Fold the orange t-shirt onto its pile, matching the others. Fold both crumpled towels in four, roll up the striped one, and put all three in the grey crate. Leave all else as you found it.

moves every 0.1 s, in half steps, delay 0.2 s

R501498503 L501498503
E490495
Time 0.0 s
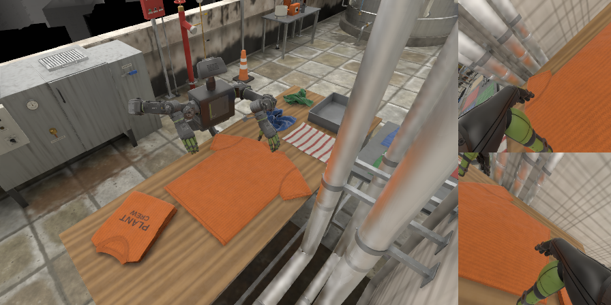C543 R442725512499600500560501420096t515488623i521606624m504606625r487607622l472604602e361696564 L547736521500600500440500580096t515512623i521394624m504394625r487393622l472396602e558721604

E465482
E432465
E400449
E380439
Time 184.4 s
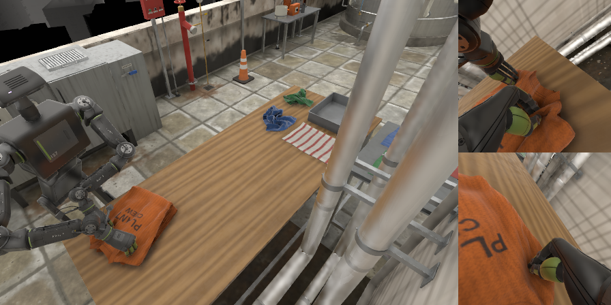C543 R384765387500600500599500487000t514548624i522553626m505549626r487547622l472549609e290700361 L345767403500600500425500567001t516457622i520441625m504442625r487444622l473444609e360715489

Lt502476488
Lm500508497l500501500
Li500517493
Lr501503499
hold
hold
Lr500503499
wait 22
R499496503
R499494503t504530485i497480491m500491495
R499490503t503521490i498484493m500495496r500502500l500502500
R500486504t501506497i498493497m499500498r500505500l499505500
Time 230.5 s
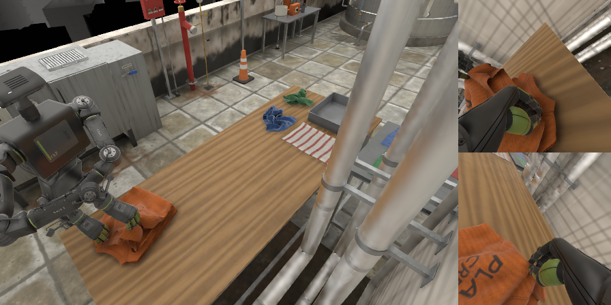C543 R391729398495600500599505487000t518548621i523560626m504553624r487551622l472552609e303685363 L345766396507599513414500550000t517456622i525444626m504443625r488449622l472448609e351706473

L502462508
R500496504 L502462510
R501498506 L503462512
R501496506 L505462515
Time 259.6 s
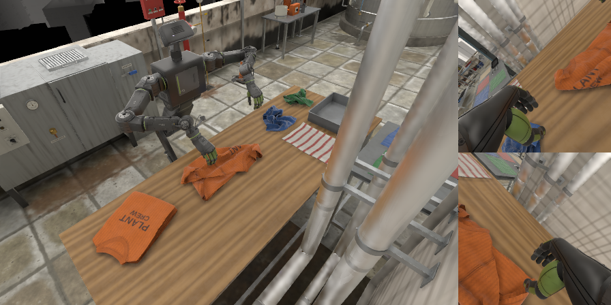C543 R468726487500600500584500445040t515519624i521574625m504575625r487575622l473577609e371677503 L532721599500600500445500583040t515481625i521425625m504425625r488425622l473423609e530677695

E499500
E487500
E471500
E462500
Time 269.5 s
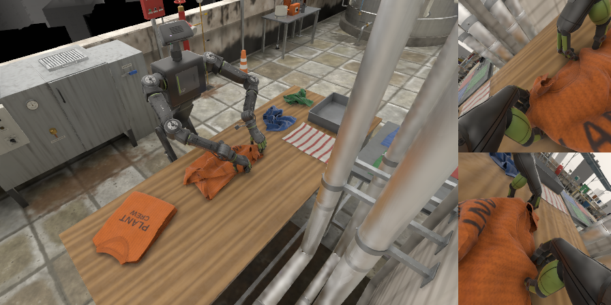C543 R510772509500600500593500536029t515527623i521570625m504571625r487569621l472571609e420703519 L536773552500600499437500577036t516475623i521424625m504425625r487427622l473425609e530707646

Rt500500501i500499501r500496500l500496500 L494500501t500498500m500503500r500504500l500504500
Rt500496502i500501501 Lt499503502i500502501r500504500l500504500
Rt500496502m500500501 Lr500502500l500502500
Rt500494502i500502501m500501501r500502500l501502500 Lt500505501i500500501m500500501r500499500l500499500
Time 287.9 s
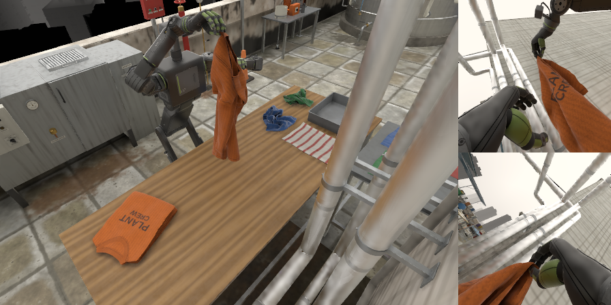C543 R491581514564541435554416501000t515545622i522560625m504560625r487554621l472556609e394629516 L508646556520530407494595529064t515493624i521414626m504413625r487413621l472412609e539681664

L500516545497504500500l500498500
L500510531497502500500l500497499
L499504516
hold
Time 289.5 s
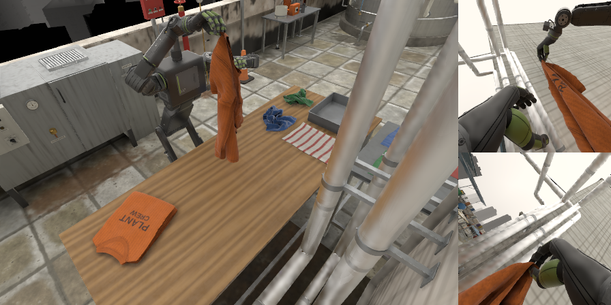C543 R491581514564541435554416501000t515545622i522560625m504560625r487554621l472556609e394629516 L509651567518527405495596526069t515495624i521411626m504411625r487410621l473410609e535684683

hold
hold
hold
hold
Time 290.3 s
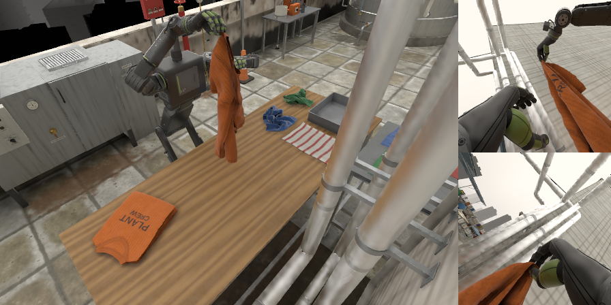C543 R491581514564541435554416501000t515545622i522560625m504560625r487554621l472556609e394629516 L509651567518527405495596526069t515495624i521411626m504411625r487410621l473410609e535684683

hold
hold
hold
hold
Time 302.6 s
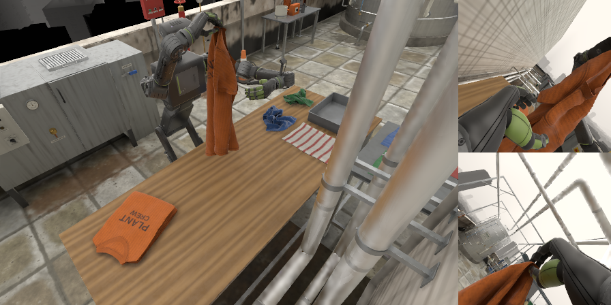C543 R486581526577541549511416553000t516545622i522561626m504560625r487554621l472556609e414640516 L521653535401510511512507599068t515495624i521411625m504411625r488410622l473411609e519664606

hold
hold
L493498507
hold
hold
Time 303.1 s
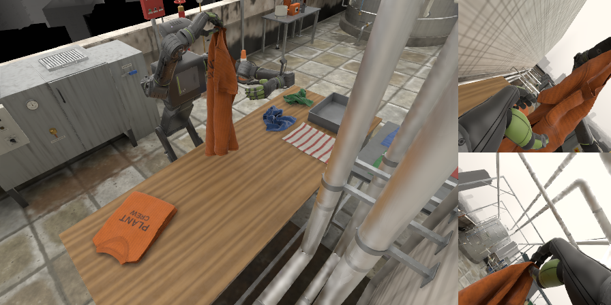C543 R486581526577541549511416553000t516545622i522561626m504560625r487554621l472556609e414640516 L521653535401510511512507599068t515495624i521411625m504411625r488411622l473411609e519664606

hold
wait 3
L486500506t500497500i500501500m500501500r500505500l499503500
L476500507t501487500i500507500m500504500
L465502510500502500500t500495500i500503500m500502500
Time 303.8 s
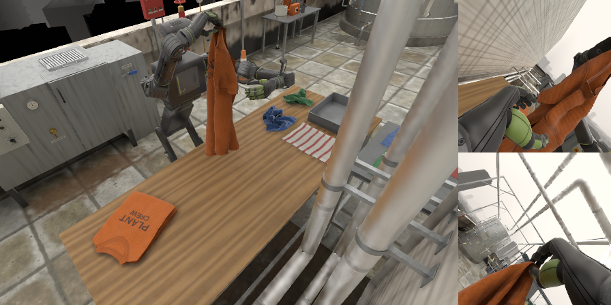C543 R486581526577541549511416553000t516545622i522561626m504560625r487554621l472556609e414640516 L521653535401510511512507599068t515495624i521411625m504411625r488411622l473411609e521667608

L456502510t501484499i500509500m500506500r500501500
L452502509500502500500t499504500i501500500m500502500l499496499e516536527
L452502509i500499500e513528521
L453502507500502500500m500499500e507522513
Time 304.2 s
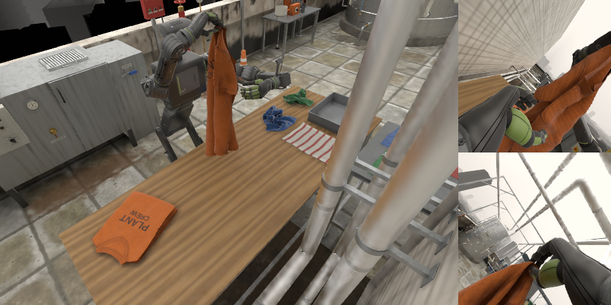C543 R486581526577541549511416553000t516545622i522561626m504560625r487554621l472556609e414640517 L514654536401510512513507599049t516482624i521419625m504416625r488415622l473417611e527678616

L455502506500502500500
L465502504l500497499
L476500504500502500500l500498499
L486498506
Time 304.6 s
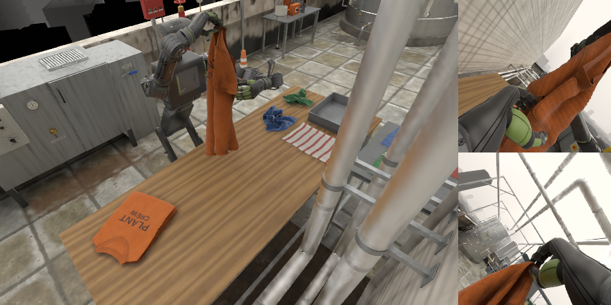C543 R486581526577541549511416553000t516545622i522561626m504560625r487554621l472556609e414640516 L505655537401510514514507599059t515490624i521416625m504416625r488415622l473415610e528682619

L493498504
hold
hold
hold
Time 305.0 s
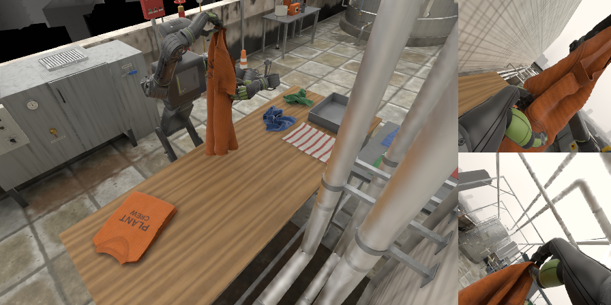C543 R486581526577541549511416553000t516545622i522561626m504560625r487554621l472556609e414640516 L502655537402510514515507599059t514491624i521416625m504416625r488415622l473416611e528683619

hold
hold
Lt501499500i500501500m500501500r500501500
Lt501495500i500505500m500505500r500505500l499498499
Ll499498499
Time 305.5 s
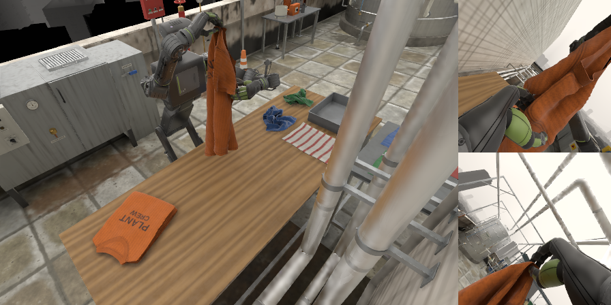C543 R486581526577541549511416553000t516545622i522561626m504560625r487554621l472556609e414640516 L502655537402510514515507599059t514491624i521416625m504416625r488415622l473416611e528683619

Lt500495500i500505500m500505500r500505500l499498498
Lt500496500i500505500m500505500r500505500l499497498
Lt500496500i500505500m500505500r500505500
Lt500496500i500505500m500505500r500505500l500503500
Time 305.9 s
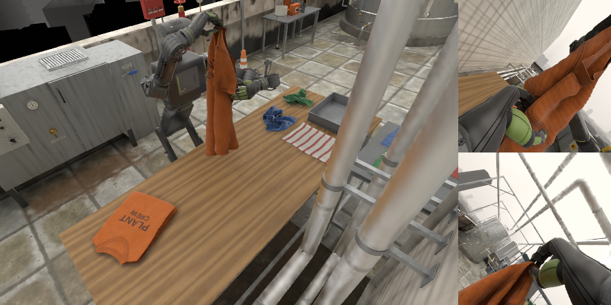C543 R486581526577541549511416553000t516545622i522561626m504560625r487554621l472556609e414640516 L502655537402510514515507599048t515485624i521422625m504422625r488421622l473416610e528683619

Lt500496500i500505500m500504500r500505500l500505500
Lt500496500i500505500m500504500r500505500l500505500
Lt500496500i500505500m500504500r500505500l500504500
Lt500496500i500505500m500504500r500505500l500505500
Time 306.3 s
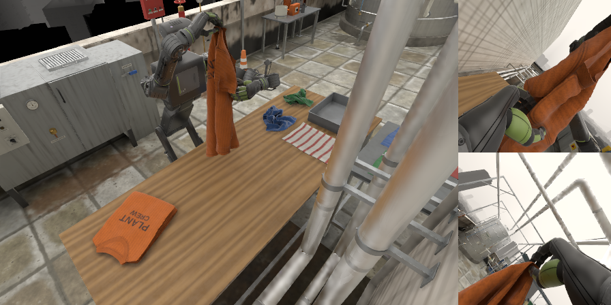C543 R486581526577541549511416553000t516545622i522561626m504560625r487554621l472556609e414640516 L502655537402510514515507599037t515480624i521428625m504428625r488428622l473419609e528683619

Lt499496500i500505500m500504500r500505500l500505500
Lt499496500i500506500m500504500r500505500l500504500
Lt500495500i500506500m500504500r500505500l500505500
Lt500495500i500506500m500504500r500505500l500505500
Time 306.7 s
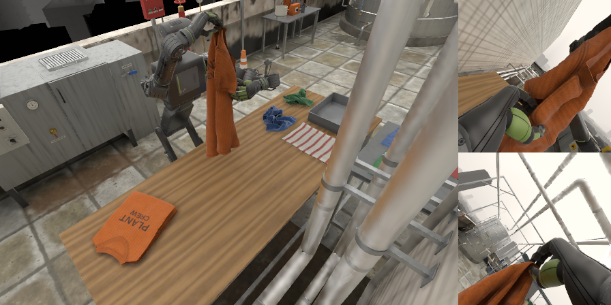C543 R486581526577541549511416553000t516545622i522561626m504560625r487554621l472556609e414640516 L502655537402510514515507599027t515476625i521435626m504433625r488434622l473425609e528683619

Lt500495500i500506500m500504500r500505500l500505500
Lt500495500i500506500m500504500r500505500l500505500
Lt500495500i500506500m500505500r500505500l500505500
Lt500495500i500506500m500505500r500505500l500505500
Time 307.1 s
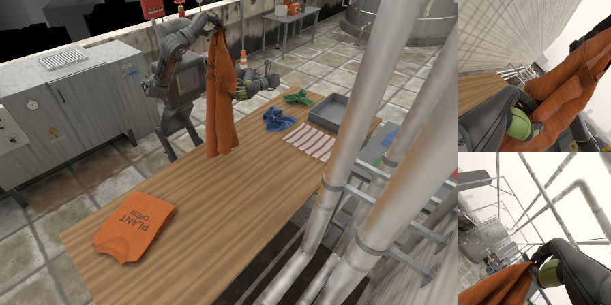C543 R486581526577541549511416553000t516545622i522561626m504560625r487554621l472556609e414640516 L502655537402510514515507599014t515470625i521442626m504438625r488440622l473431609e528683619

Lt500495500i500507499m500505500r500505500l500505500
Lt500495500i500507498m500505500r500505500l500505500
Lt500494500m500505500r500505500l500505500
Lt500492499m500505500r500505500l500505500
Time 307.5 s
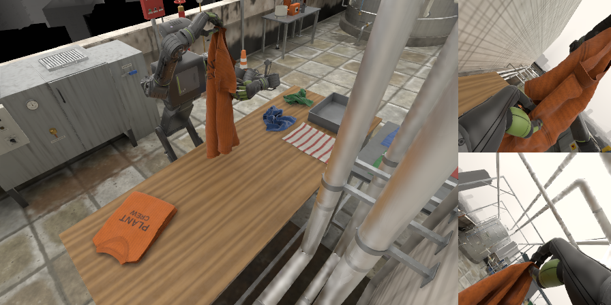C543 R486581526577541549511416553000t516545622i522561626m504560625r487554621l472556609e414640516 L502655537402510514515507599004t515465625i521449626m504444625r488447622l473438609e528683619

Lt500491499m500505500r500504500l500505500
Lt500496499i500502500m500506500l500505500
Lt501488496i499506498m500502498l500508500
Lt502476491i498513495m500505497
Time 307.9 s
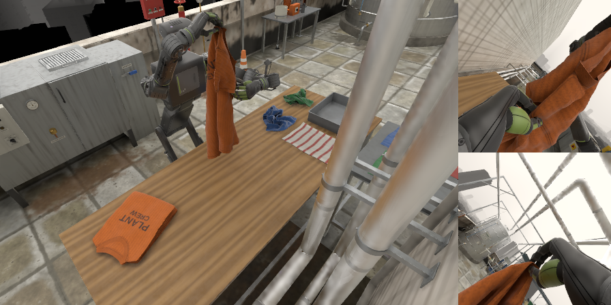C543 R486581526577541549511416553000t516545622i522561626m504560625r487554621l472556609e414640516 L502655537402510514515507599000t515463626i522449626m504449626r488452622l472444609e528683619

Lt504465484i498518492m500508495
Lt504464483i498520491m501509495
hold
hold
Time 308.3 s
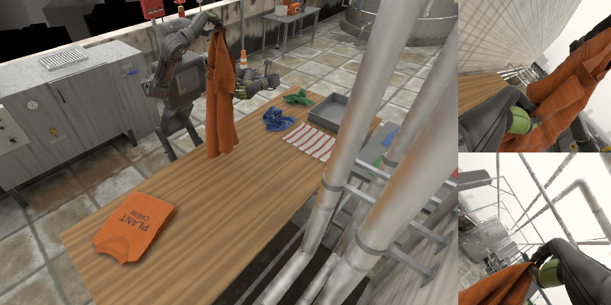C543 R486581526577541549511416553000t516545622i522561626m504560625r487554621l472556609e414640516 L502655537402510514515507599000t514461625i520449626m503450625r488453622l472451609e528683619

hold
hold
hold
hold
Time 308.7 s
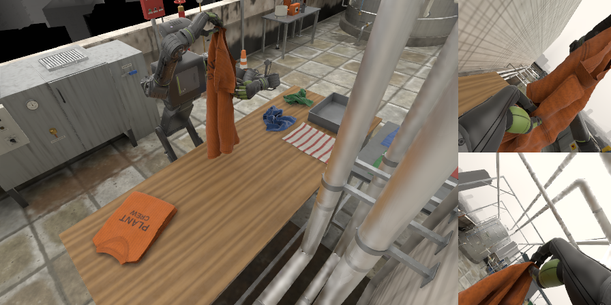C543 R486581526577541549511416553000t516545622i522561626m504560625r487554621l472556609e414640516 L502655537402510514515507599000t515461625i521449626m505450626r488453622l472451609e528683619

L503492508497494500500
L510484515496488499500
L519476524491482497500
L521472530487478496500
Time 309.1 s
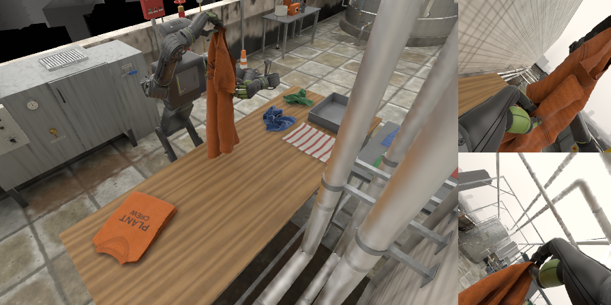C543 R486581526577541549511416553000t516545622i522561626m504560625r487554621l472556609e414640516 L502654538401510511512508599000t515461625i521449626m505450626r488453622l472451609e529684620

L521470532487476496500
L521468532487476496500
L523468531486476497500
L520470528486476497500
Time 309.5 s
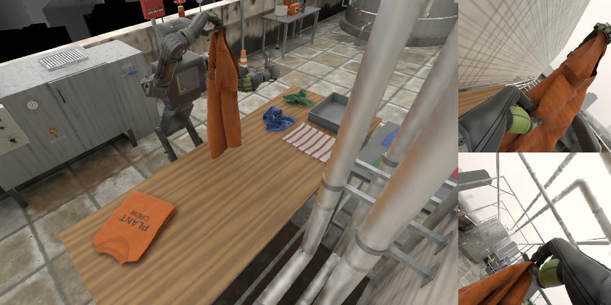C543 R486581526577541549511416553000t516545622i522561626m504560625r487554621l472556609e414640516 L508648544401514492494518598000t515461625i521449626m505450625r488453622l472451609e534686633

L516476524489480497500e512500540
L510482518493486499500
L504490510
hold
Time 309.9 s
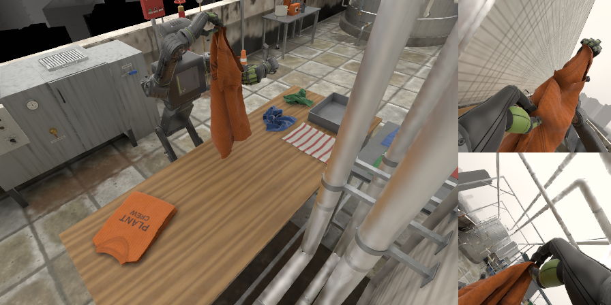C543 R486581526577541549511416553000t516545622i522561626m504560625r487554621l472556609e414640517 L512643548404515477481525595000t515461625i521449626m505450625r488453622l472451609e536686641

L497498500
hold
hold
hold
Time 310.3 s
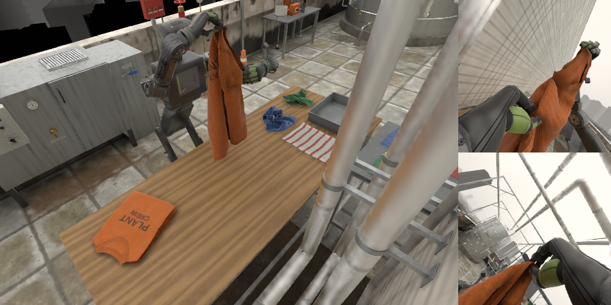C543 R486581526577541549511416553000t516545622i522561626m504560625r487554621l472556609e414640517 L513643548404515475479526594000t515461625i521449626m505450625r488453622l472451609e537686643

hold
hold
hold
hold
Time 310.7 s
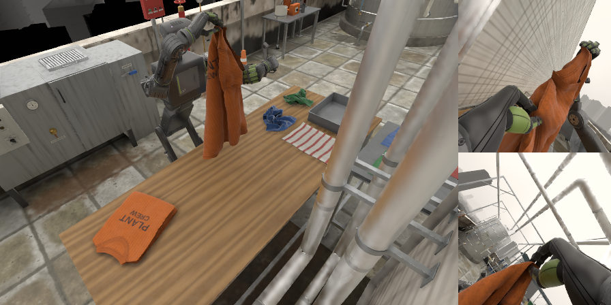C543 R486581526577541549511416553000t516545622i522561626m504560625r487554621l472556609e414640517 L512643548404515475480526594000t515461625i521449626m505450625r488453622l472451609e537686643

hold
hold
hold
hold
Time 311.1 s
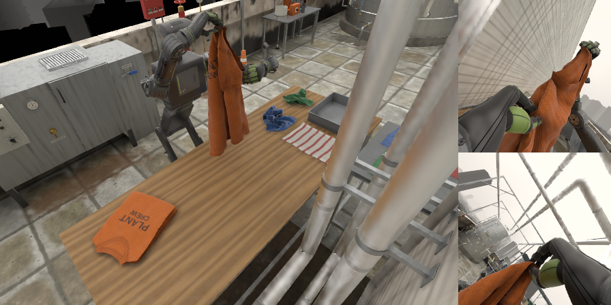C543 R486581526577541549511416553000t516545622i522561626m504560625r487554621l472556609e414640517 L512643548404515475480526594000t515461625i521449626m505450625r488453622l472451609e537686643

hold
hold
hold
hold
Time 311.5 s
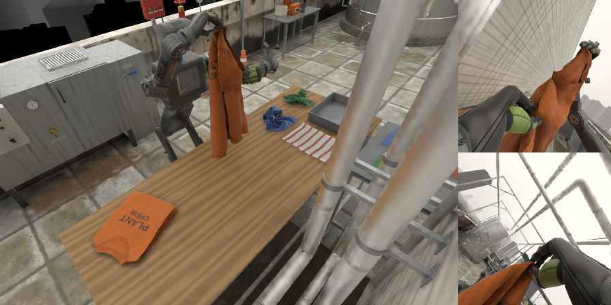C543 R486581526577541549511416553000t516545622i522561626m504560625r487554621l472556609e414640517 L512643548404515475480526594000t515461625i521449626m505450625r488453622l472451609e537686643

hold
hold
hold
hold
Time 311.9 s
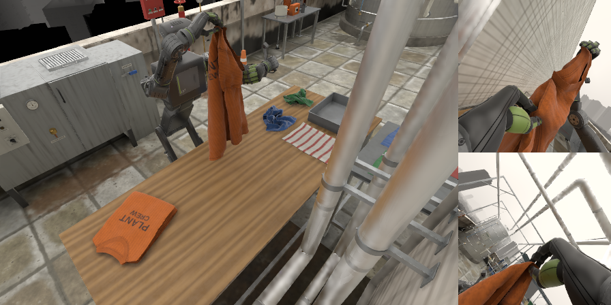C543 R486581526577541549511416553000t516545622i522561626m504560625r487554621l472556609e414640517 L512643548404515475480526594000t515461625i521449626m505450625r488453622l472451609e537686643

hold
hold
hold
hold
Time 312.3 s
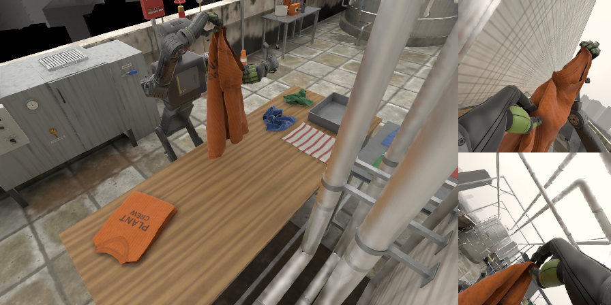C543 R486581526577541549511416553000t516545622i522561626m504560625r487554621l472556609e414640517 L512643548404515475480526594000t514461625i521449626m505450625r488453622l472451609e537686643

hold
hold
hold
hold
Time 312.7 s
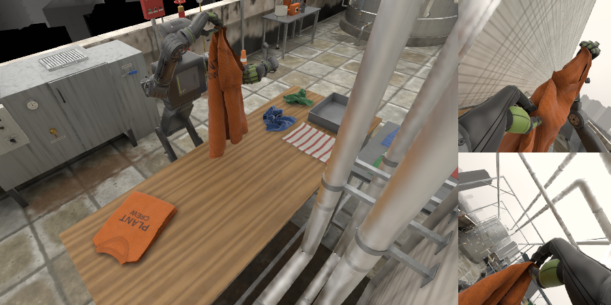C543 R486581526577541549511416553000t516545622i522561626m504560625r487554621l472556609e414640517 L512643548404515475480526594000t515461625i521449626m505450625r488453622l472451609e537686643

hold
hold
hold
hold
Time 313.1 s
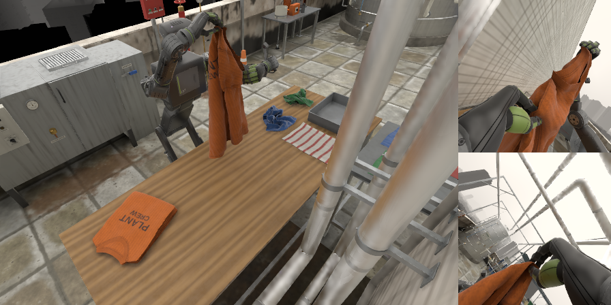C543 R486581526577541549511416553000t516545622i522561626m504560625r487554621l472556609e414640517 L512643548404515475480526594000t515461625i521449626m505450625r488453622l472451609e537686643

hold
hold
hold
hold
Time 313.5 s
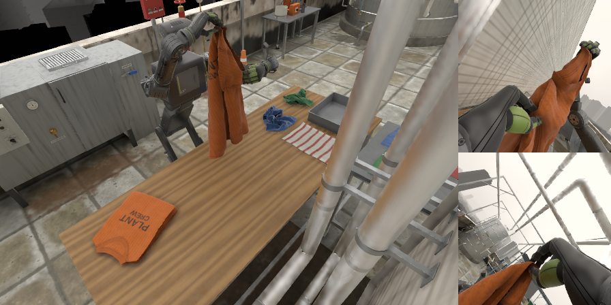C543 R486581526577541549511416553000t516545622i522561626m504560625r487554621l472556609e414640517 L512643548404515475480526594000t515461625i521449626m505450625r488453622l472451609e537686643

hold
hold
R496498501500504500500 L500492506499494496500
R497498500500508500500 L504486510496488493500
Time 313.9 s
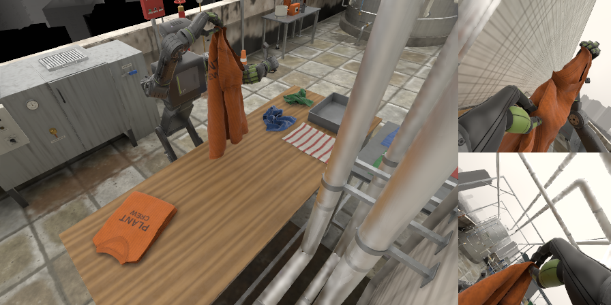C543 R486581526577541549511416553000t516545622i522561626m504560625r487554621l472556609e414640517 L512643548404515475480526594000t515461625i521449626m505450625r488453622l472451609e537686643

R496498499500512500500 L509480514494482492500
R496498499500516500500 L510476515494478489500
R494498497500518500500 L511472517494476489500
R496498496500518500500 L511472517494476489500
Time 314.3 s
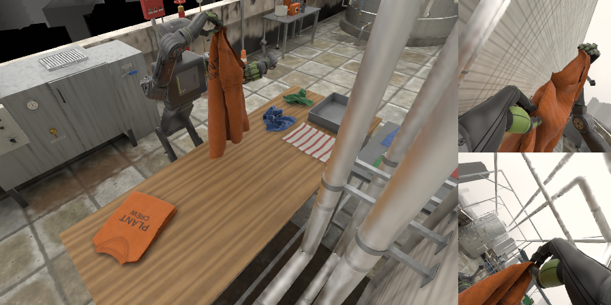C543 R486581526581541542516416552000t516545622i522561626m504560625r487554621l472556609e412643514 L515639550409520463470531590000t514461625i521449626m505450625r488453622l472451609e538684649

R496498496499518499500 L511474517493474487500
R496500496499518499500 L511474517493474487500
R496500496500518500500 L510474515494476489500
R497498497500516500500 L509474514494476489500
